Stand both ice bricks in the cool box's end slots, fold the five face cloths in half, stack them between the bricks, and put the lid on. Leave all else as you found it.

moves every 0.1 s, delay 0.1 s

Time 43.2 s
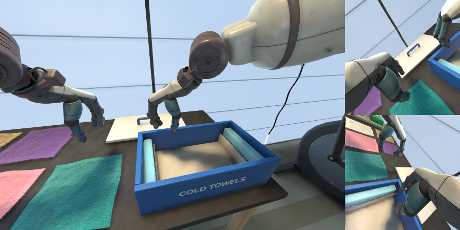C529 R493558337500600499420500560045t521525653i530591654m506591654e620471288 L435557329500600499499499400057t522481653i530404655m506403655e341531241 E489529

R513499518501517500500t500498500i500501500m500501500e501498497 L527501519501499500500t500494499i500504499m500502499
R514500519501517499500e500498498 L527501519501499500500t500499500i500501500m500501500
R514500520500517499500m500501500e501502501 L527501518500498500500m500501500
R514500520500517500500 L526501519500498500500i500499500m500501500
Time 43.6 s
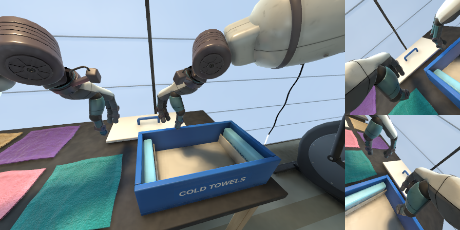C529 R499558345500600500436500577048t521524653i530592654m506592654e620471287 L446557337500600500501500400053t521478653i530405655m506404654e348529254 E489529

R515500521501517500500i500501500m500501500 L527501519t500499500i500501500m500501500
R516500521501517499500e500502502 L527502518501499500500t500498500i500502500e520494529
R515499521501516499500e503510507 L526501517t500494499i500504500m500501500
R513500518501513500500e503508506 L521501515500499500500t500499500i500501500m500499500
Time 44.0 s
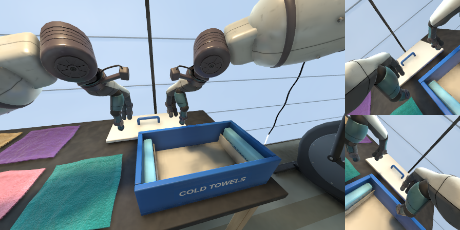C529 R505558353500600499457501590049t521524653i530593654m506593654e621473288 L457557345500600500503500400049t522476653i530407655m506405654e356527267 E489529

R510500514501510500500e499501502 L516501512500499500500t500501500m500501500
R505499507 L508500506
Li500499500m500502500
hold
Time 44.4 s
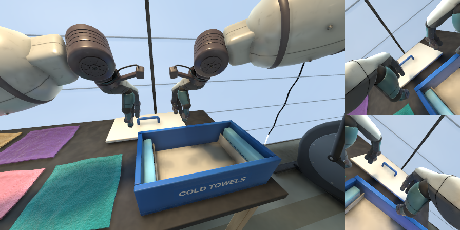C529 R508558357500600500465500594049t521524653i530593654m506593654e621473289 L461558348500600500504500400050t521476653i530407655m506406654e359526271 E489529

hold
hold
B499502500
B497506500
B495511500
